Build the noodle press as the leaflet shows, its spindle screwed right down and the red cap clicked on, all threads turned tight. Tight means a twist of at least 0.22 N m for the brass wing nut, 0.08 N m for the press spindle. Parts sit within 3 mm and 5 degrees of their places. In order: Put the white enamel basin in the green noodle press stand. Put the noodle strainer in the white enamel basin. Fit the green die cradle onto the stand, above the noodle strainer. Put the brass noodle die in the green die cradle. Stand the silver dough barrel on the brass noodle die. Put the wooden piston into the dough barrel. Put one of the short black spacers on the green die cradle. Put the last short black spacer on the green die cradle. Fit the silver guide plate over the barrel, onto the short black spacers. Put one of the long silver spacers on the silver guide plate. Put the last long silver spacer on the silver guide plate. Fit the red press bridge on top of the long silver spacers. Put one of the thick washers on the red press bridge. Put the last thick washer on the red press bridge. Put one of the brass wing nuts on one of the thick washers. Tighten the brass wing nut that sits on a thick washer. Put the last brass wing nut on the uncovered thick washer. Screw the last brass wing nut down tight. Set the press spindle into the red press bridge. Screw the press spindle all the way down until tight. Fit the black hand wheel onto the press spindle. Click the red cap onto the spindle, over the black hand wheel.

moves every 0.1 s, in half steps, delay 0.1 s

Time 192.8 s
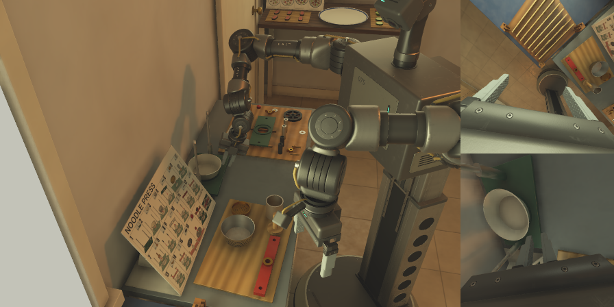C538 R492769574469595501595531497017e509668622 L538679394500600500469500595110e600603391

R538510382500460496500e464510402
R538510382500458494500e472512401
R539510384502458493500e478518404
R537510385500458496500e482512400
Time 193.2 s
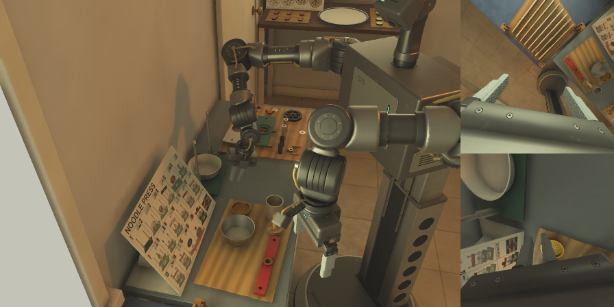C538 R499771550473596493593527524017e502671603 L538679394500600500469500595110e600603391

R539510384500460496500
R536510387500462496500
R534510395502464495500
R529510409501470497500
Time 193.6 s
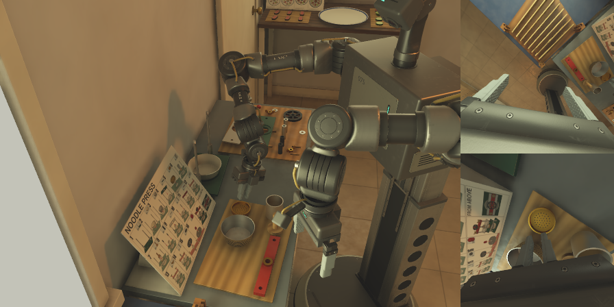C538 R505773530478597488585524546017e501673587 L538679394500600500469500595110e600603391

R524508429501478497500
R519508450500486500500
R512506470500492500500e504502466
R505502485
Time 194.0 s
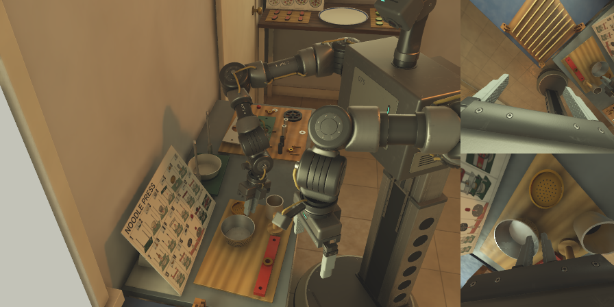C538 R511775514482597486576522561017e502676571 L538679394500600500469500595110e600603391

R500500494
hold
hold
hold
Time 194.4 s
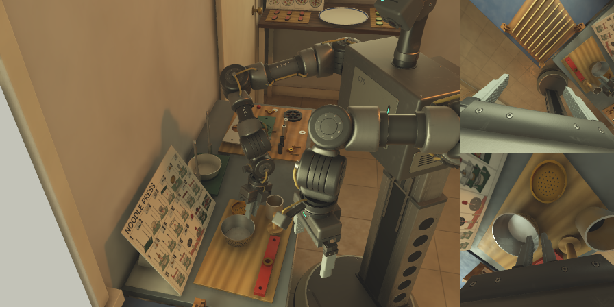C538 R511775513482597486576523561017e502675570 L538679394500600500469500595110e600603391

hold
R499512498
R499522496
R497528497
R495524498
R497518499
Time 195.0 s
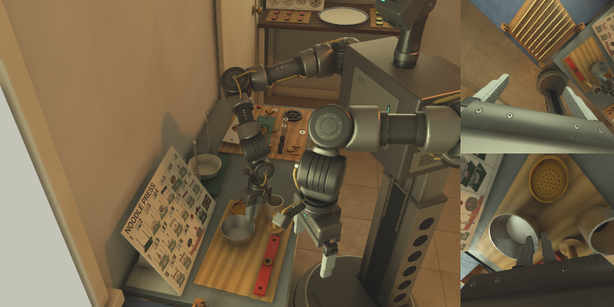C538 R510779512482597486576522561017e503679570 L538679394500600500469500595110e600603391

hold
R500500500
hold
R500498500500500500483
hold
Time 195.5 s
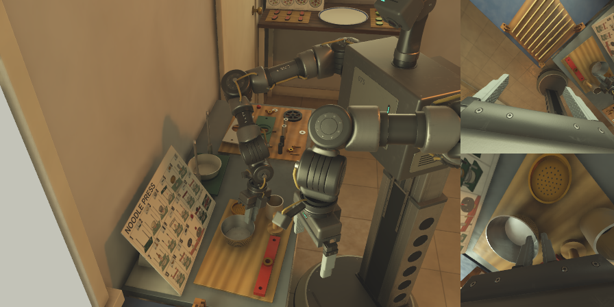C538 R510781512482597486576523561017e503680570 L538679394500600500469500595110e600603391

hold
hold
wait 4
R500496500
R501488502
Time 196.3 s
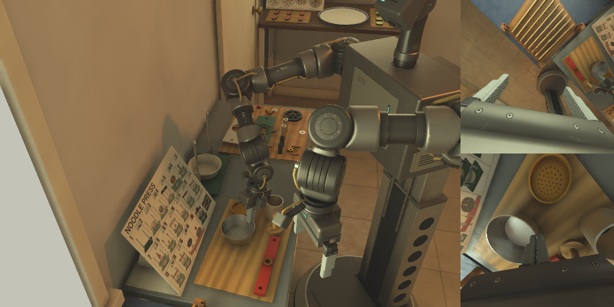C538 R510781512482597486576522561002e503680570 L538679394500600500469500595110e600603391

R499476509
R495466521
R493456542
R490450562500502500500e488456563
